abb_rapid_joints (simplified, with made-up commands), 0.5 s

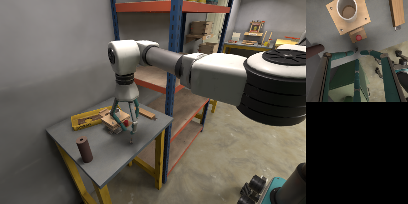R joints 88 -2 91 98 99 90 -55, 504 -586 83, 0 0 -100, -76 65 0, 27, tips 0 -20 200, 17 10 200, -17 10 200. Torso joints 258. Base. Camera 725 -187 476, -56 -65 -51, -76 65 0
MoveAbsJ [88.2,-2.2,90.6,98.0,99.1,89.9,-55.0], v10, fine, tool0;
g_MoveTo 26.6;
Set_thumb [0.0,-19.5,199.5];
Set_index [16.8,9.7,199.8];
Set_middle [-17.4,10.0,199.9];
Set_torso [258.0];
Set_base [0.0,0.0,0.0];

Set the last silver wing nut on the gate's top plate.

MoveAbsJ [85.6,-2.3,93.2,96.9,102.0,87.4,-54.3], v80, fine, tool0;
Set_thumb [0.0,-20.0,199.5];
Set_index [17.5,10.1,199.7];
Set_middle [-17.2,10.2,199.8];
Set_base [0.0,-0.1,0.0];
